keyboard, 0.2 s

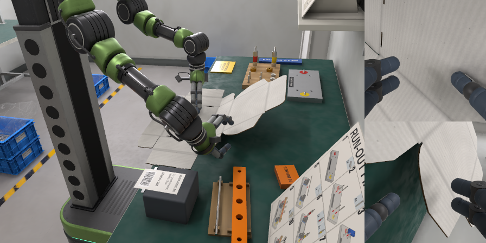R 99 538 814, 62 38 69, 4 -89 45, 55, tips 0 -36 146, 12 35 146, -12 35 146. L 17 575 1066, -6 75 -66, 7 66 75, 55, tips 0 37 146, 12 -35 147, -12 -35 147. Base. Camera 1417, -3 51 86, 100 7 0

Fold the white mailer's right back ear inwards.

R> a16 f13 s4 k5 j7 L> z27
